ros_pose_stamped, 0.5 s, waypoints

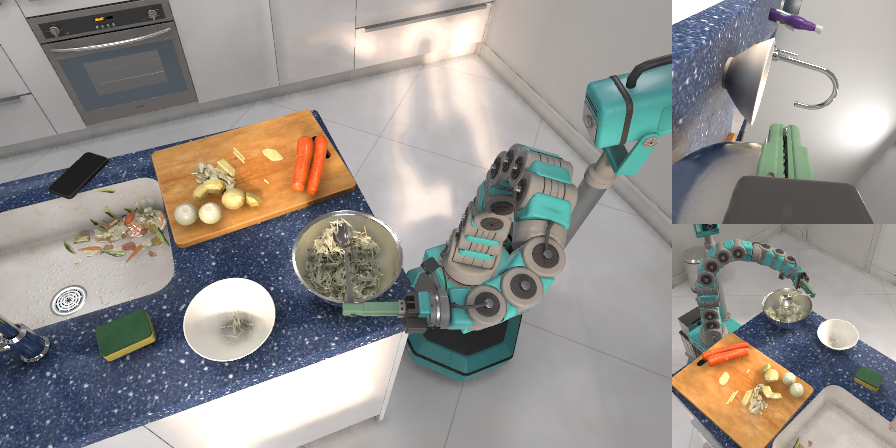R 563 245 970, 94 -34 0, 6 18 98, 1. Camera 711 583 1695, -21 -57 -79, -94 35 0
pose: {position: {x: 0.5630, y: 0.2447, z: 0.9702}, orientation: {x: 0.539, y: 0.458, z: 0.349, w: 0.615}}
gripper: {position: 0.0014}

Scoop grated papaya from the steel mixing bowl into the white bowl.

pose: {position: {x: 0.5629, y: 0.2445, z: 0.9702}, orientation: {x: 0.539, y: 0.458, z: 0.349, w: 0.615}}
gripper: {position: 0.0000}
